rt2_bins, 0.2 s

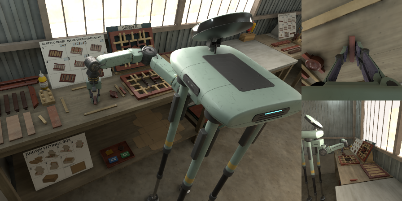R 477 501 23, 0 0 -100, 13 99 0, 22. Base. Camera -547 612 861, 70 -34 -63, -35 -93 11

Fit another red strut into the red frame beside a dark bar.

0 129 128 128 128 128 128 255 128 128 128
